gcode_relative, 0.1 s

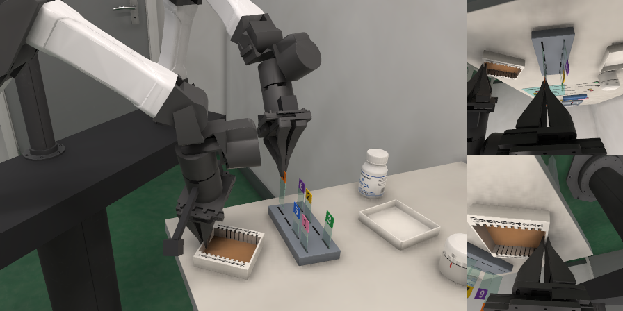R 420 -23 18, -9 36 -93, -97 -23 0, 2. L 482 139 103, 45 -44 -77, 69 72 -1, 0. Camera 760 -473 457, -48 76 -44, 84 54 1

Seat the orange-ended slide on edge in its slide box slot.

T1 G91 G1 X-4.1 Y0.9 Z-0.3 A0.1 B0.0 C-2.2 S17.3
T2 G91 G1 X0.1 Y-0.9 Z8.8 A-0.3 B-1.4 C-1.0 S0.0
